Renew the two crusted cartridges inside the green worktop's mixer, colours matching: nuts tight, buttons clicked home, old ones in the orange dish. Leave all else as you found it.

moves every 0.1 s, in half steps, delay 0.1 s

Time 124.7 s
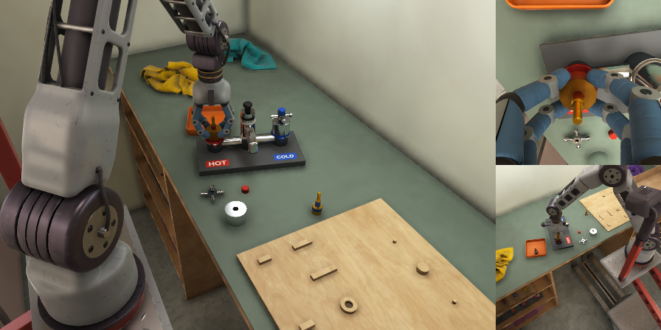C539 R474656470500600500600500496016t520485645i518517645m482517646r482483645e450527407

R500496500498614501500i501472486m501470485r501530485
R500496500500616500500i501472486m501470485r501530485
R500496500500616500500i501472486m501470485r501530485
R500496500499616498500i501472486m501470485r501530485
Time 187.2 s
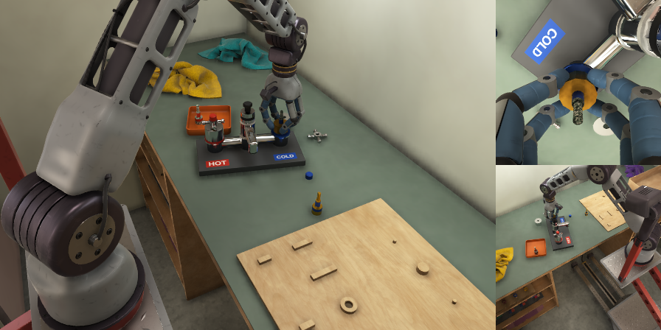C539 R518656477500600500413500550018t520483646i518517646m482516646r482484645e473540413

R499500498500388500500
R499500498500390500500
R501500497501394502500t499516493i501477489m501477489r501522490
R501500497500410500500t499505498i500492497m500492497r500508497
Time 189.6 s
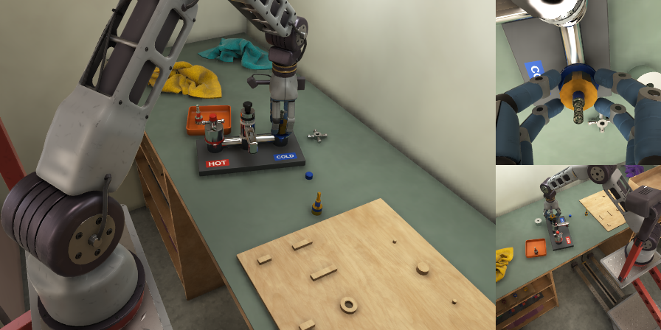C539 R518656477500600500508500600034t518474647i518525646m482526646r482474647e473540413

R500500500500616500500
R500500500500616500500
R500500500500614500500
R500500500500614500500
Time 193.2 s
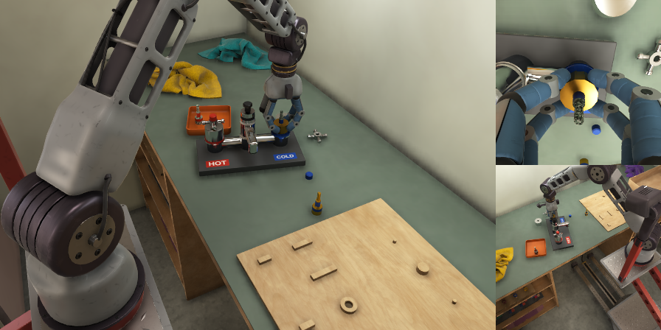C539 R518656477500600500594500535017t520485646i518518646m482517645r482484646e473540413

R500500500500386500500
R500500500501386502500
R500500500501384502500
R500500500500384500500
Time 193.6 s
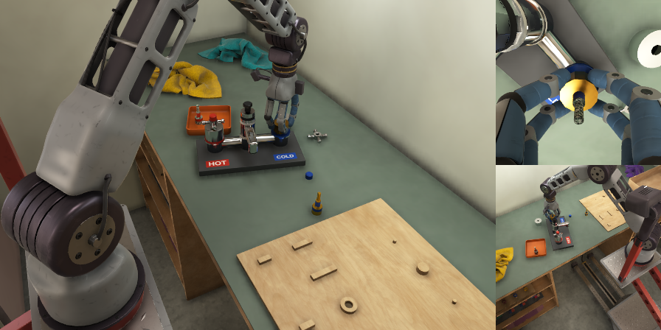C539 R518656477500600500538500593017t520485646i518518646m482517645r482484646e473540413

R500500500500384500500
R500500500500384500500
R498500501500386500500
R498500501500386500500
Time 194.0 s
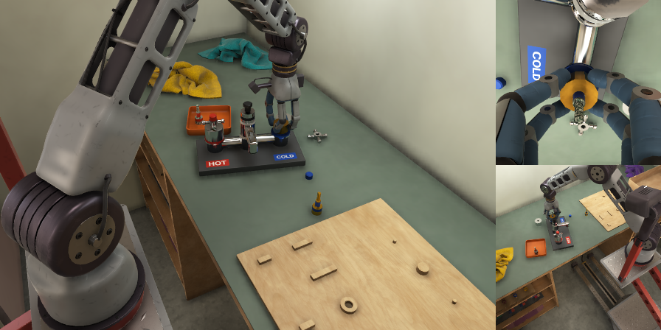C539 R518656477500600500456500590017t520485646i518518646m482517645r482484646e473540413

R498500501498384501500t498521490i501470485m501472486r501529485
R500500500498384501500i501470485m501472486r501529485
R500500500501384502500i501470485m501472486r501529485
R499500498501384502500i501470485m501472486r501529485
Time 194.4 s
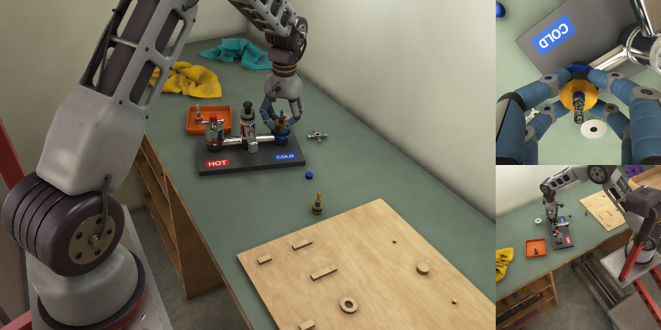C539 R518656477500600500404500528017t519485646i518518646m482517645r482484646e473540413

R499500498500386500500i501470485m501472486r501529485
R497500499500388500500t499516493i501477490m501478491r501523490
R499500498500404500500t500506498i500492497m500492497r500508497
R499500498500426500500t500499500i500500501m500501500r500500501
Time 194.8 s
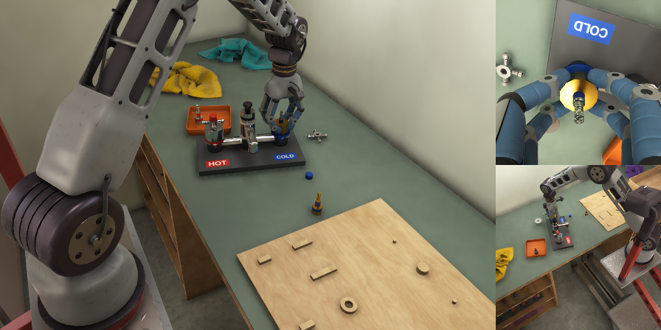C539 R518656477500600500414500450017t520484646i518518646m482517645r482484646e473540413

R499500498500458500500i500501500r500500499
Rr500500499
R500500500t500500499i500500499m500501499
R500500500498504501500t500498500i500502500m500503500r500499500
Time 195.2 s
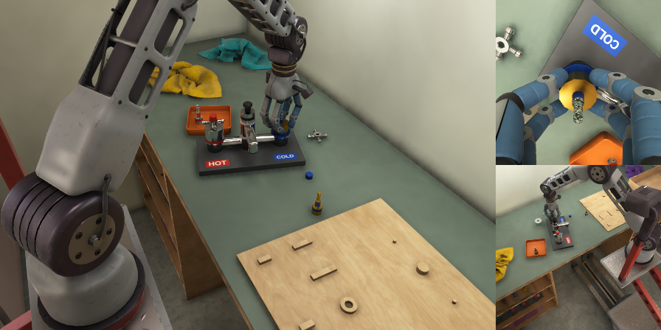C539 R518655477500600500429500429021t520482647i518520646m482519646r482481646e473540413

R500500500498526501500t499493499i500507500m500507500r500495500
R500500500500554500500t498491500i500509500m500509501r500493500
R500498500500584500500t499494500i500505500m500505501r500493500
R500498500500604500500t499498501i500501501m500501501r500497501
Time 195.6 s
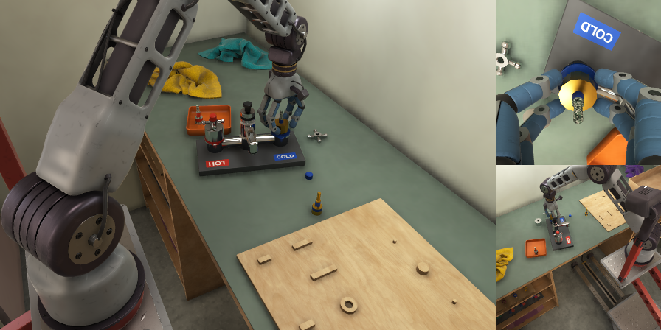C539 R518655477500600500413500450036t519474646i518526646m482526646r482476646e473540413

R500500500499614498500t500501500
R500500500499614498500t500501500i500498500r500501500
R500500500500614500500m500499500
R500500500500616500500i500499500
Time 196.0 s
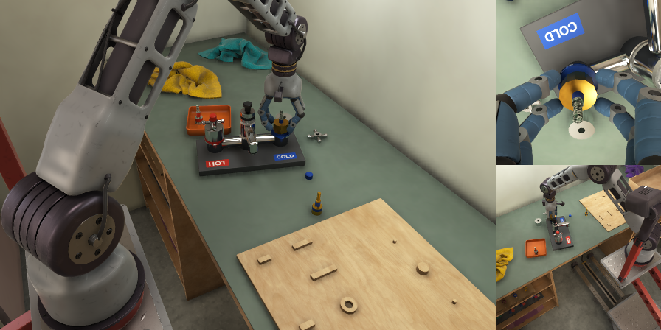C539 R518655477500600500404500529035t518474646i518526647m482526647r482474647e473540413

R500500500499616498500
R500500500499614498500
R500500500500614500500
R500500500500616500500
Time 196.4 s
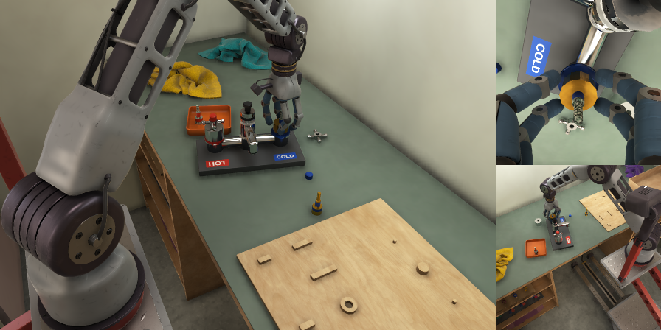C539 R518655477500600500467500594035t518474646i518525647m482526647r482474646e473540413

R500500500500616500500
R500500500500614500500
R500500500500614500500
R500500500499616498500
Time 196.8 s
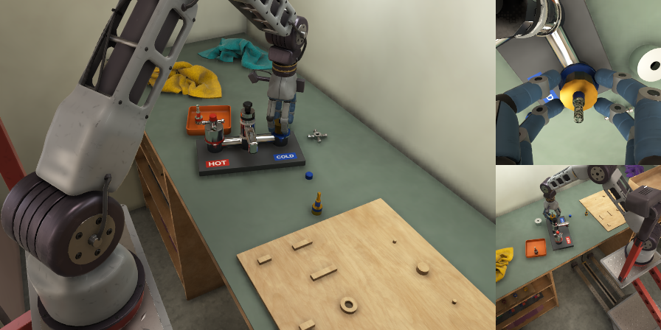C539 R518655477500600500538500592035t518474646i518525647m482526647r482474646e473540413

R500500500499616498500
R500500500500614500500
R500500500500614500500
R500500500500616500500
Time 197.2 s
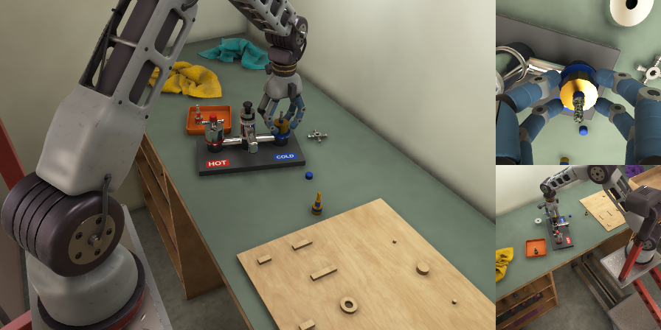C539 R518655477500600500594500534035t518474646i518525647m482526647r482474646e473540413

R500500500499616498500
R500500500499614498500
R500500500500614500500
R500500500500616500500
